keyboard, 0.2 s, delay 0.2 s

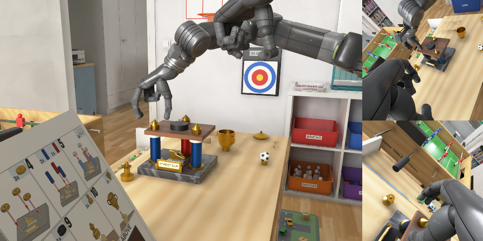R -76 205 859, 0 100 0, -97 0 24, 60, tips 15 9 124, 24 84 126, 7 84 125, -10 40 66, -21 39 60. L 121 46 586, 12 99 7, 54 0 -84, 28, tips 16 -17 107, 16 -76 108, 6 -44 74, -10 -40 66, -21 -39 60. Base. Camera 1125, 0 25 97, 100 0 0

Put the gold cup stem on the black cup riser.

R> a21 f34 s12 q4 x1 L> x1
